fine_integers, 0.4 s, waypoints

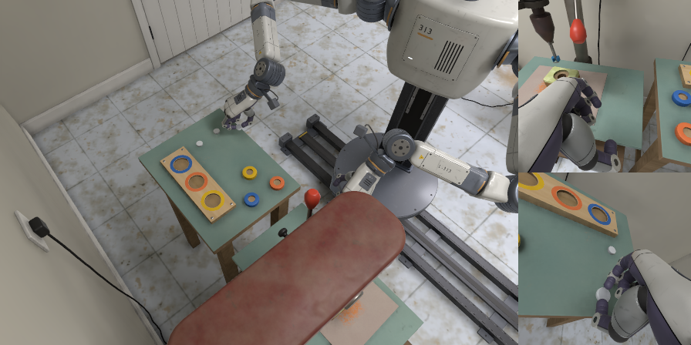R 478 -429 758, 4 -1 -100, 79 -61 4, 7, tips 18 30 107, 18 62 108, 6 44 67, -9 40 60, -21 39 54. L 556 -49 812, 15 -55 -82, -97 -26 0, 33, tips 15 -14 109, 16 -80 109, 6 -44 74, -10 -40 66, -22 -40 59. Base. Camera 1076 112 1734, -43 -33 -84, -58 81 -3
47807,-42899,75825,27941,13683,544,746,1767,3045,10663,1782,6200,10788,627,4382,6727,-940,3987,5999,-2054,3948,5444,55642,-4948,81219,21362,-16376,6767,3290,1519,-1385,10905,1568,-7989,10946,614,-4361,7391,-1025,-3998,6590,-2181,-3957,5927,0,0,0

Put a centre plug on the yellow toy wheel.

51288,-34631,76491,27485,15936,2028,0,1763,3736,10327,1913,5414,10442,627,4382,6427,-940,4087,5699,-2054,3948,5244,55671,-4949,81193,21365,-16374,6760,3334,1584,-1379,10873,1571,-7987,10942,615,-4362,7402,-1030,-3989,6583,-2156,-3960,5939,-1,3,0
